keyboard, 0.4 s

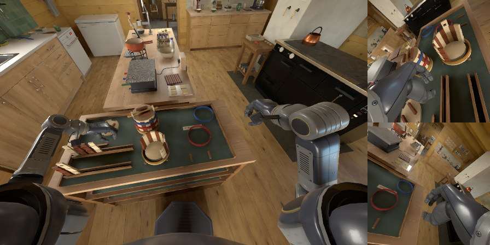R 270 383 322, 0 98 21, 1 -21 98, 23, tips 15 28 124, 24 66 125, 7 66 125, -10 40 66, -22 39 59. L -410 595 356, 0 100 0, -78 0 -63, 23, tips 15 -28 124, 24 -65 125, 6 -66 125, -10 -40 65, -22 -39 59. Base. Head 0 52. Camera 771, 0 78 62, 100 0 0

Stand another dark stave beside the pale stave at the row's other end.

L> a96 s8 k1 q29 x1
